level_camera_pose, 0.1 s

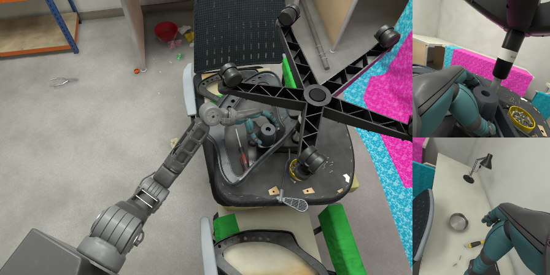R 102 701 -257, 0 100 0, 89 0 -46, 96, tips 15 -12 123, 21 106 124, 4 106 125, -13 107 122. L 194 984 572, 65 58 -49, -70 19 -69, 74, tips 15 -2 124, 21 -91 125, 4 -91 125, -12 -92 122. Base. Camera 1890, -2 87 49, 100 3 0
R525675186500600500589500454096t500500500i500500500m500500500r500500500 L548746393565558451430519431074t500500500i500500500m500500500r500500500 B500500500

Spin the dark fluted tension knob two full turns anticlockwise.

R526675186 L549745393543557431410520461074m500499500r500499500
